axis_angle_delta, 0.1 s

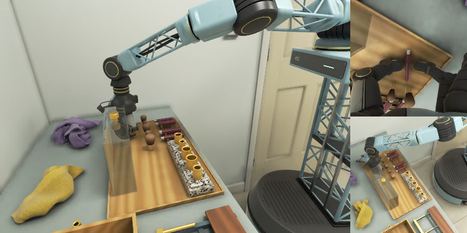R 925 104 17, 5 -7 -100, 65 -76 8, 21, tips 0 -24 158, 30 125 157, 0 21 160, -30 123 159. Base. Camera 697 876 417, 2 -92 -40, -100 -1 -4

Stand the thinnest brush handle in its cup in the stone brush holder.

position: 0.0 0.0 -0.3; gripper: 2.2; thumb: 0.0 0.0 0.0; index: 0.0 -0.1 0.0; middle: 0.0 0.0 0.0; ring: 0.0 0.3 -0.2
base: 0.0 0.0 0.0
